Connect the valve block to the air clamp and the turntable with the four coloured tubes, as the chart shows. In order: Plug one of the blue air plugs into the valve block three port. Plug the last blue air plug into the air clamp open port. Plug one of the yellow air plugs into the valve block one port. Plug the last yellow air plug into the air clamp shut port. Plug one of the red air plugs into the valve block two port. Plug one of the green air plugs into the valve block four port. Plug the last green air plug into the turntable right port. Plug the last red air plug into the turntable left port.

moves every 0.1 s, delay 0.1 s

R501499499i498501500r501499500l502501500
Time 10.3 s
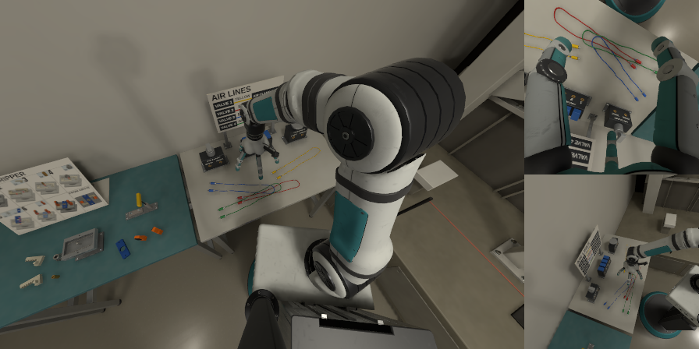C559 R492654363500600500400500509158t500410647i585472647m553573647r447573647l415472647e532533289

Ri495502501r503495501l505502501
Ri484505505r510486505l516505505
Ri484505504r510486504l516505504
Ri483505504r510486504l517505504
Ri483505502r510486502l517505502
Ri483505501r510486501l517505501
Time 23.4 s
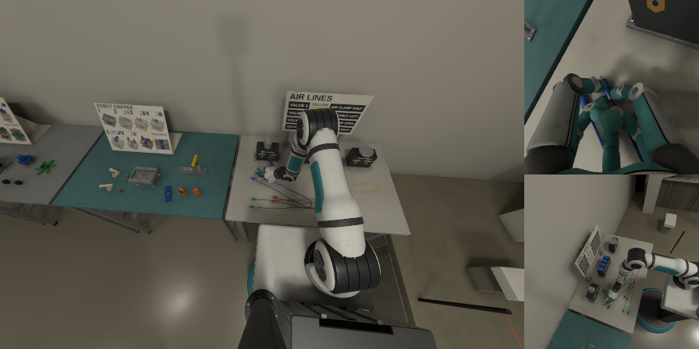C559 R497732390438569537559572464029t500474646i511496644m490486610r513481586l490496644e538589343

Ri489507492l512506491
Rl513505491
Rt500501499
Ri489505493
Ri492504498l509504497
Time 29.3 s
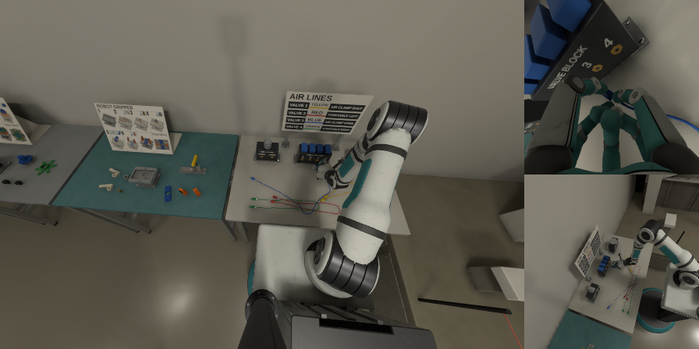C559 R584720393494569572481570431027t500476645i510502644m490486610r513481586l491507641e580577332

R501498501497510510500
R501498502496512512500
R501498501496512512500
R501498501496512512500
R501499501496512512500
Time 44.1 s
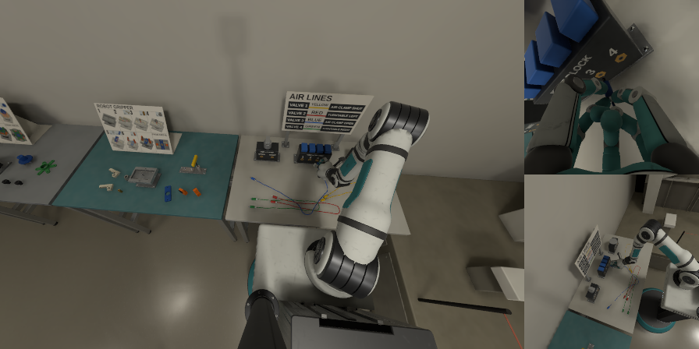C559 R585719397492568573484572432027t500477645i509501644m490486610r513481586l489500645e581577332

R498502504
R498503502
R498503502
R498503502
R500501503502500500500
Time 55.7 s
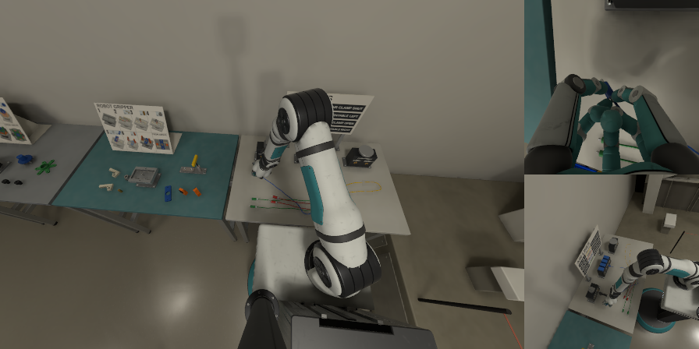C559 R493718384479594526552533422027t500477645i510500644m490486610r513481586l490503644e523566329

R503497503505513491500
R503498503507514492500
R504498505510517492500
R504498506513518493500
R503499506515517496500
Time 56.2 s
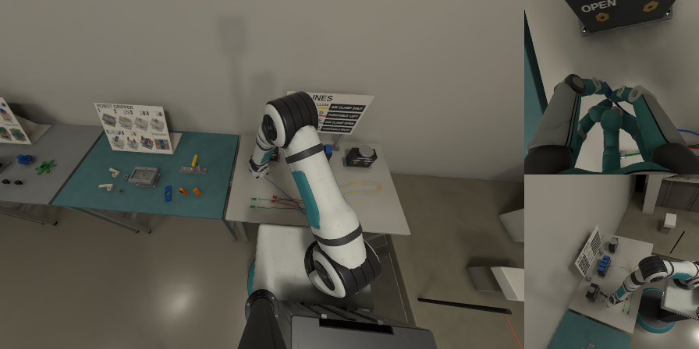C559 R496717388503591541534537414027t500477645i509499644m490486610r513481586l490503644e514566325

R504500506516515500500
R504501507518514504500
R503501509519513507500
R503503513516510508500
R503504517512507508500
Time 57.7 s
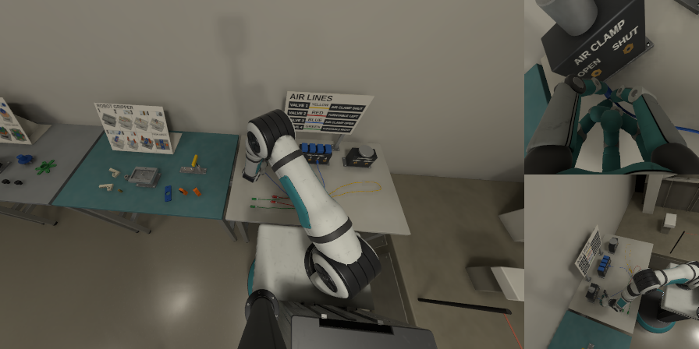C559 R498719402521569570492572431027t500477645i509499644m490486610r513481586l490504644e505580328

R499497503501509500500
R501498505
R502500506
R502501505
R500501504
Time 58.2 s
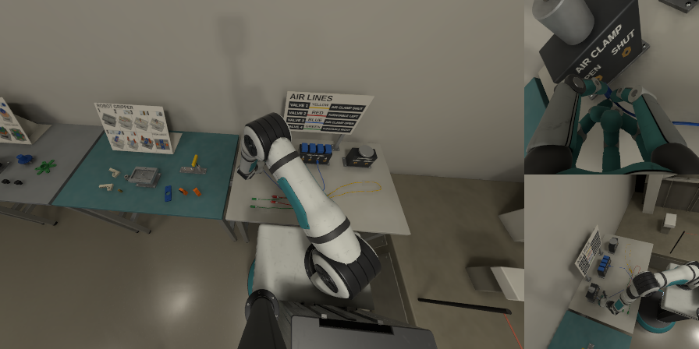C559 R498719405528568568485573433027t500477645i509499644m490486610r513481586l490504644e503583328

R500502503
R500504502
R500503503501499500500
R501501502501496500500
R502498501501493500500
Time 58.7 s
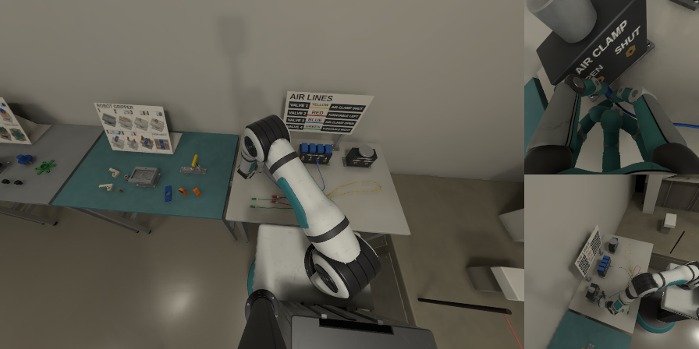C559 R497721407527568569486573433027t500477645i510500644m490486610r513481586l490504643e503585329

R502497502502492500500
R501497502503492499500
R501498502507495498500
R501498504511497498500
R501498505510499499500
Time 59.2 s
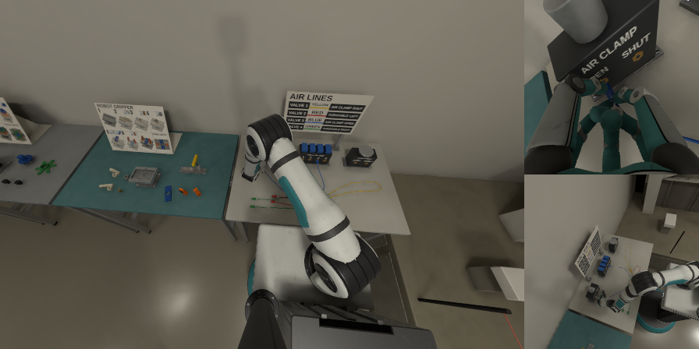C559 R497721408521562576495578438027t500477645i510503644m490486610r513481586l490506643e504585331

R500497507507499500500
R500497508i487496494
R500496509i487494494
R500496509
R500496509i488492495
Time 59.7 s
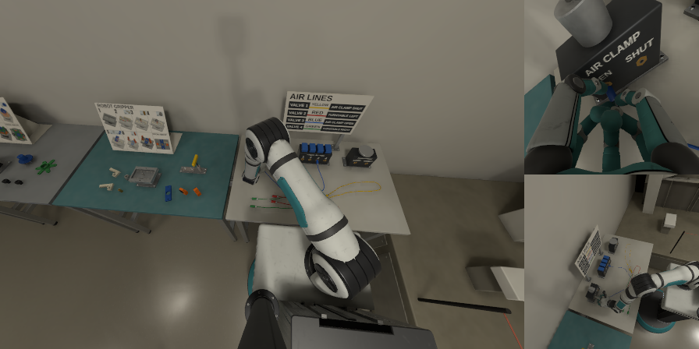C559 R497720410520556580497582443027t500477645i511508642m490486610r513481586l490508642e503589332

R501496509i488491496
hold
hold
R500499505501500500500
hold
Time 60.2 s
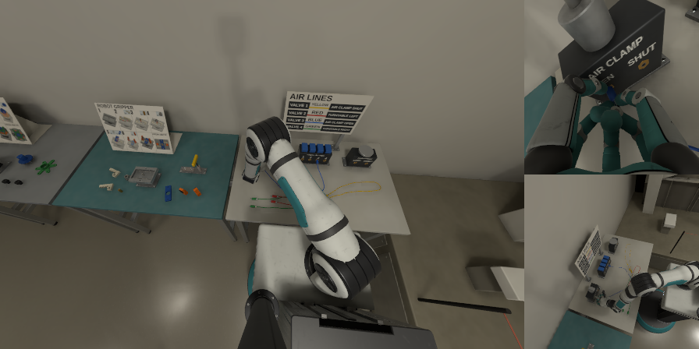C559 R498719411520556580497582443027t500477645i511507642m490486610r513481586l491506642e503588332

hold
R500502501
R501504496
R501504494
R501503493
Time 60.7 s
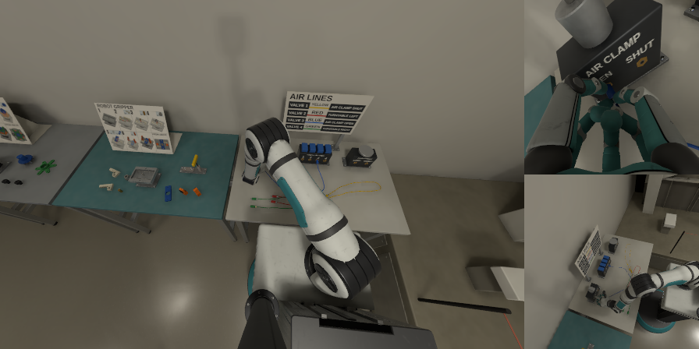C559 R497720410520555581497583444027t500477645i511502644m490486610r513481586l491501643e503589331

R501501494l512503492
Ri488500493l512505492
Ri489503493l512505491
Ri489505492
Ri505498500l495498500
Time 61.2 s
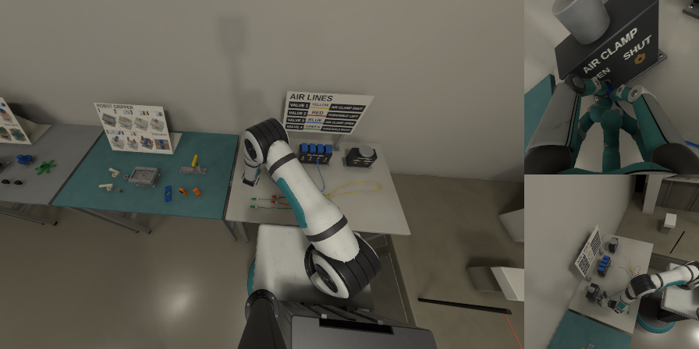C559 R497721408520555581497583444027t500477645i510498645m490486610r513481586l492500643e502589331

hold
R501500499i506497501l494496501
Ri507497500l494496500
Ri508497501l491496502
Ri510496503l489495504
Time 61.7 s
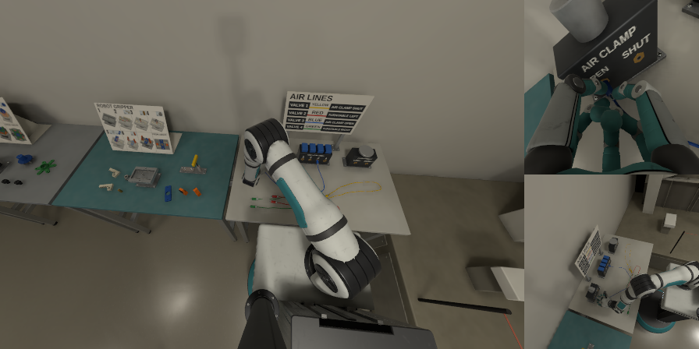C559 R498721408520555581497583444027t500477645i515496643m490486610r513481586l488497641e502589331

Rl491496504
hold
Rl497499502
hold
hold
R500491491500499500500
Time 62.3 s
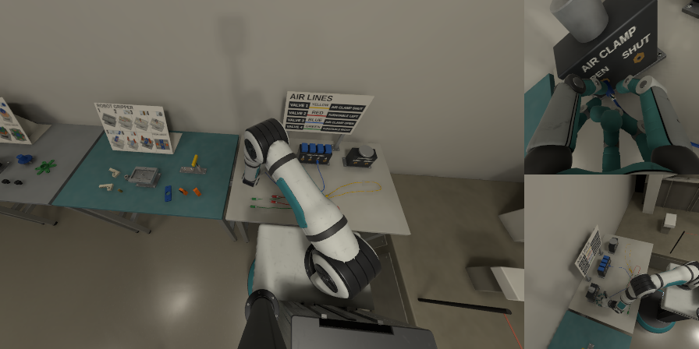C559 R498721408520555581497583444027t500477645i523492646m490486610r513481586l477493647e502589331

R500482482498497499500t500499501
R508477473493494496500t500498501
R519477466487490492500t500497502
R533480463480485489500t500498501
R542484462475480487500
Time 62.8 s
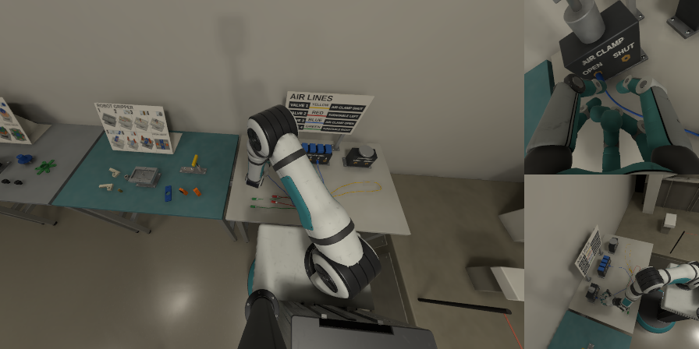C559 R502712395516565575511574434028t500474646i523492646m490486610r513481586l476493647e505575326

R545488464473476488500
R544491466473475490500
R538493472477477492500
R530495478482479495500
R527496482484481497500
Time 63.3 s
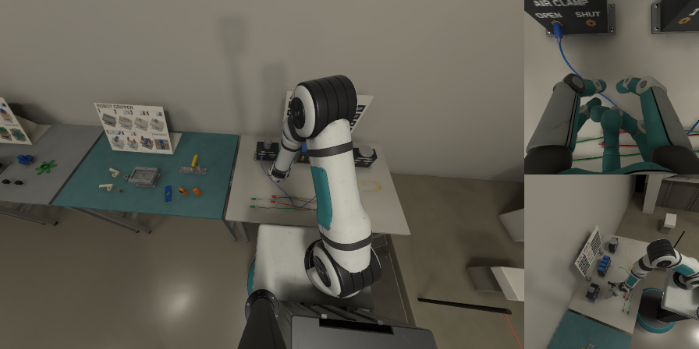C559 R523707377505590544554535423029t500474647i523492646m490486610r513481586l476493647e527555321

R527497484485481498500
R528498485486481500500
R529499484487480502500
R531500484488480505500
R532501485489479507500
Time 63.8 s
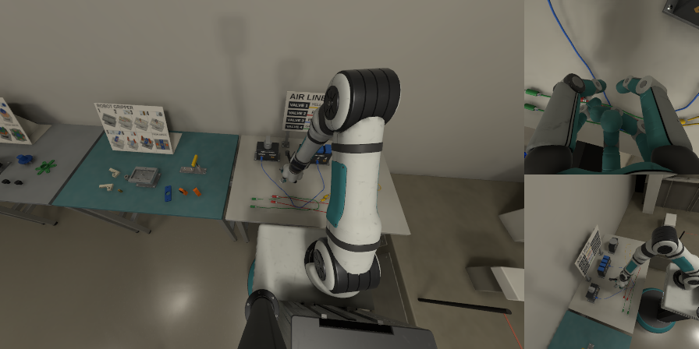C559 R537706368493598519579517442029t500474647i523492646m490486610r513481586l476493647e542550319

R536503486490475509500
R541504487490472511500
R547506489491469515500
R552509491492466517500
R556512494495464519500
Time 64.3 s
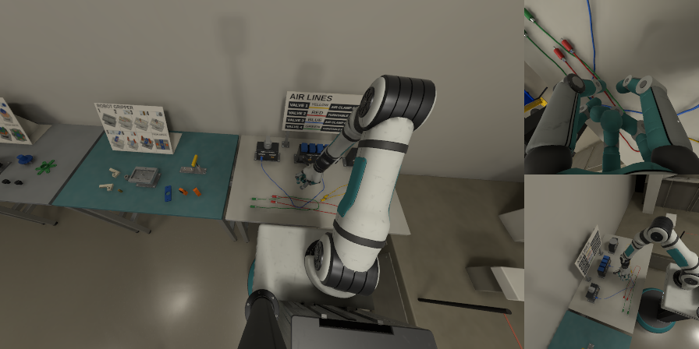C559 R557709361469595492594530484029t500474647i523492646m490486610r513481586l476493647e563556323

R558514497498464520500
R558516500500467520500
R557517502502470518500
R551516502503478513500
R543513502503486509500
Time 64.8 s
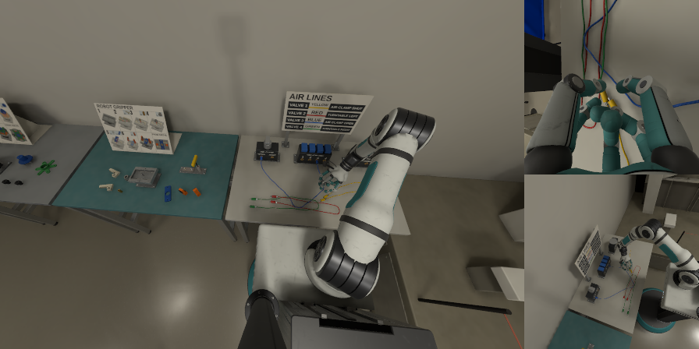C559 R588717360451580466571560537029t500474647i523492646m490486610r513481586l476493647e587581330

R534510501503494504500
R526508501502500500500
R516504500501502499500
R506501500
hold
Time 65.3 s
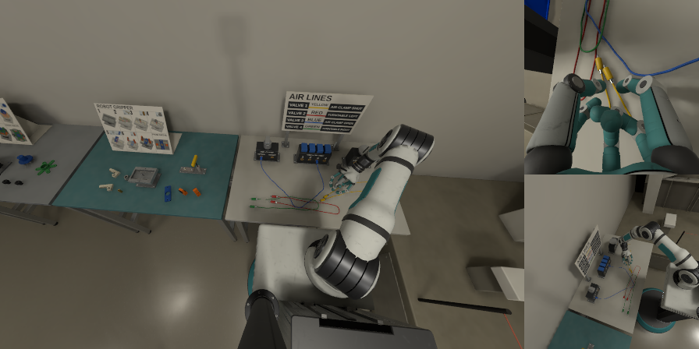C559 R602721361448578465565562543029t500474647i523492646m490486610r513481586l476493647e596594329

hold
hold
hold
R499499499
R498500500
hold
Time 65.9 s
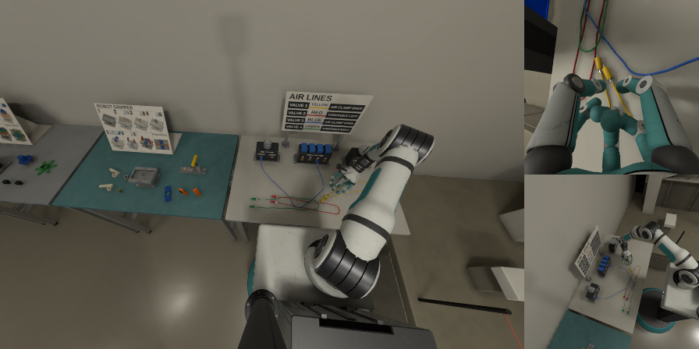C559 R602721361449578465566562543029t500474647i523492646m490486610r513481586l476493647e597594329

R499499499
hold
hold
R493505498499501503500
R487512498497501506500
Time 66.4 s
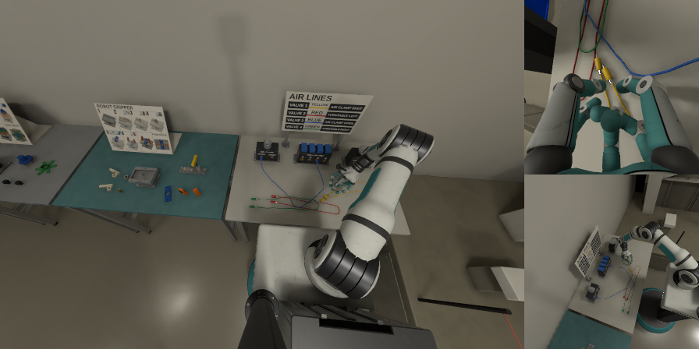C559 R602721361449578465566562543029t500474647i523492646m490486610r513481586l476493647e596594329

R487518498495501507500
R491521499496501507500
R496519498498501505500
R499514498
R499507499
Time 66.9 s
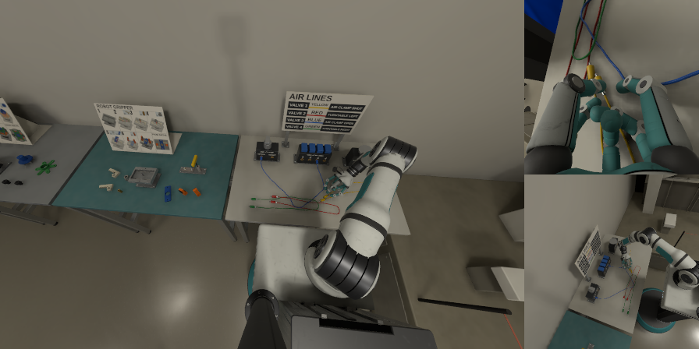C559 R597731360439570462559572538029t500474647i523492646m490486610r513481586l476493647e597608331

R499502499
R500500496
R500499492l501501500
R499499490l500501500
R498499491l499502500
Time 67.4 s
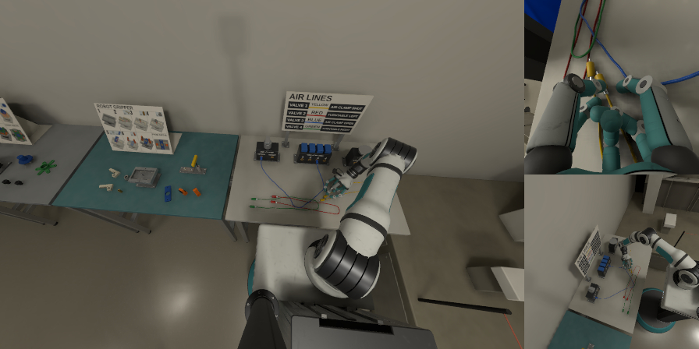C559 R597732358439570462559572537029t500474647i523492646m490486610r513481586l478492646e598609331

R496500493l497502500
R494500495l496502501
Rl495501502
Rl494501502
R499501499l494500502
